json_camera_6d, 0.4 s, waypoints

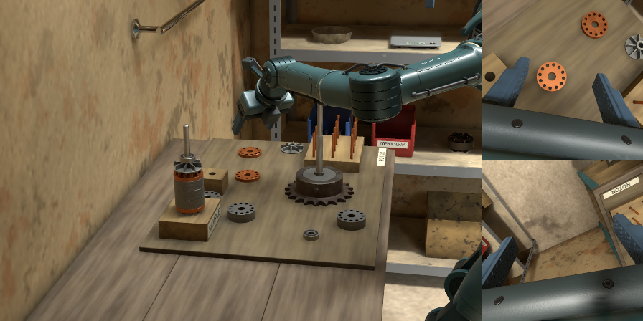R 481 -401 1985, 2 93 38, -45 35 -83, 110. L 27 -78 1827, -26 50 83, 90 -18 39, 74. Base. Camera 1579, -2 -93 -38
{"right": {"position": [0.481, -0.401, 1.985], "rotation": [0.894, 0.149, -0.423, -0.447, 0.345, -0.825], "gripper": 0.110}, "left": {"position": [0.027, -0.078, 1.827], "rotation": [-0.343, -0.849, 0.403, 0.902, -0.177, 0.394], "gripper": 0.074}, "base": [0.000, 0.000, 0.000]}

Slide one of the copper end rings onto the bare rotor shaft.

{"right": {"position": [0.481, -0.401, 1.985], "rotation": [0.894, 0.148, -0.422, -0.447, 0.345, -0.825], "gripper": 0.110}, "left": {"position": [0.015, 0.026, 1.885], "rotation": [-0.375, -0.890, 0.261, 0.847, -0.214, 0.486], "gripper": 0.074}, "base": [0.000, 0.000, 0.000]}
